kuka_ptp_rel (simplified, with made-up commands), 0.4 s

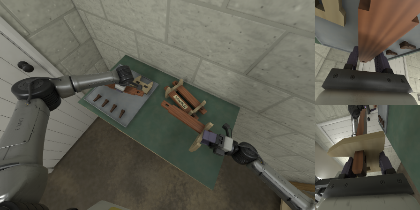R joints 20 62 -54 117 -20 33 -22, 372 -159 158, 16 99 -1, -1 -1 -100, 55. L joints 73 44 -96 87 -124 87 -45, 574 344 82, 11 43 -90, -99 10 -8, 43. Torso joints 624. Base. Head 15 64. Camera 220 16 702, 42 11 -90, 25 -97 0

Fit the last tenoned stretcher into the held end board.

R: GRIP(45.5)
L: PTP_REL {A1 -0.24, A2 2.03, A3 3.08, A4 6.04, A5 4.71, A6 2.14, A7 17.33}
L: GRIP(33.1)
